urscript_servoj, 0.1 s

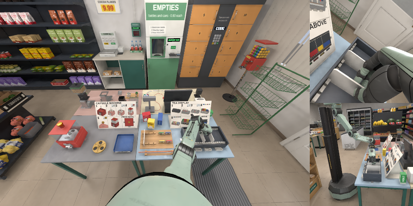R joints 25 38 44 -35 -64 68, 675 -385 102, 2 -2 -100, 13 -99 2, 7, tips 19 42 148, 30 68 150, 8 68 150, -14 52 68. Torso joints 746. Base. Head 6 43. Camera 113 8 975, 73 7 -68, 10 -100 0
servoj([0.4374, 0.6674, 0.7762, -0.6147, -1.1184, 1.1948])
rq_move(240)
set_thumb([0.019, 0.042, 0.148])
set_index([0.030, 0.068, 0.150])
set_middle([0.008, 0.068, 0.150])
set_ring([-0.014, 0.052, 0.068])
set_torso([0.746])
set_base([0.000, 0.000, 0.0000])
set_head([0.0986, 0.7521])

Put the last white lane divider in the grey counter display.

servoj([0.4241, 0.6327, 0.8986, -0.5970, -1.1984, 1.1518])
rq_move(201)
set_thumb([0.019, 0.034, 0.148])
set_index([0.031, 0.077, 0.150])
set_middle([0.008, 0.078, 0.150])
set_ring([-0.013, 0.049, 0.076])
set_base([0.000, 0.000, 0.0003])
set_head([0.0993, 0.7543])
